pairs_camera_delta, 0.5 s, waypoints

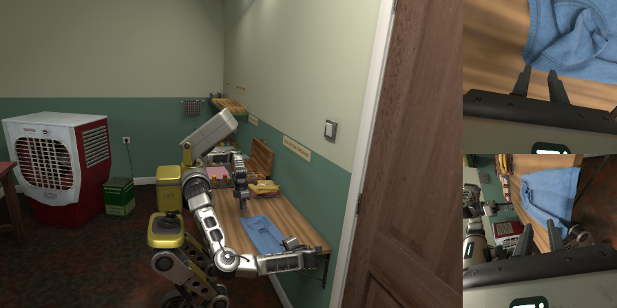R 222 393 1174, -23 14 96, 38 92 -4, 25. L 63 297 1509, 7 96 28, 28 25 -93, 31. Base. Camera 1570, 3 -95 -31

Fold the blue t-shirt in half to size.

R: position x=+3 y=-64 z=+117 rotation rx=-26.6 ry=+2.9 rz=-2.7 grip=+3 | L: position x=-4 y=+6 z=+8 rotation rx=-0.1 ry=+1.1 rz=+0.3 | base forward=+0 left=+0 turn_left=+0.0
